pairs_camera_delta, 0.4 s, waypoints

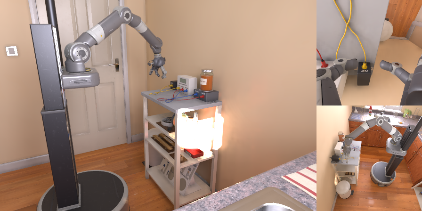R 21 -242 1826, 14 88 45, -52 -32 79, 49, tips 0 -38 159, 30 123 158, 0 35 161, -30 125 157. Base. Camera 1292, -1 -95 -30

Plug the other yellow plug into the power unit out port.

position x=-46 y=-35 z=-35 rotation rx=-3.8 ry=+2.6 rz=+2.6 grip=+1 thumb thumb_x=+0 thumb_y=+0 thumb_z=+0 index index_x=+0 index_y=+1 index_z=+0 middle middle_x=+0 middle_y=+1 middle_z=+0 ring ring_x=+0 ring_y=+1 ring_z=+0 | base forward=+0 left=+0 turn_left=+0.0
